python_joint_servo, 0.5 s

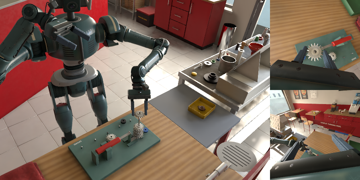R joints 90 40 -35 120 -104 82 26, 439 -87 587, 70 62 -37, 70 -70 14, 110. L joints 75 50 -84 111 -125 61 45, 531 152 189, 53 -23 -82, -39 -92 1, 54. Torso joints 452. Base. Camera 1228 -327 977, -67 43 -61, 50 86 5
right.servo_j([1.570, 0.699, -0.614, 2.093, -1.807, 1.439, 0.452])
right.gripper.move(0.110)
left.servo_j([1.302, 0.868, -1.465, 1.940, -2.183, 1.066, 0.786])
left.gripper.move(0.054)
torso.move(0.452)
base.move(0.000, 0.000, 0.000)

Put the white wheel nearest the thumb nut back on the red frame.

left.servo_j([1.282, 0.851, -1.469, 1.908, -2.203, 1.046, 0.781])
left.gripper.move(0.048)
